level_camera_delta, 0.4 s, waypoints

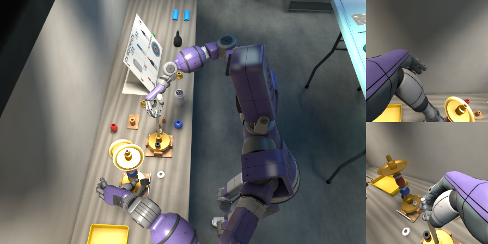R -99 1248 958, 20 71 -67, -96 0 -29, 4, tips 10 38 123, 24 54 125, 6 59 127, -10 41 57. L -200 1047 514, -3 64 77, 100 0 4, 96, tips 15 12 123, 21 -106 124, 4 -106 125, -13 -107 122. Base. Camera 1522, 1 81 59, 100 -2 0

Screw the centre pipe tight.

R500503501499545500496t514545471i494475486m497469480r500501499 L500500500499500500500 B500500500
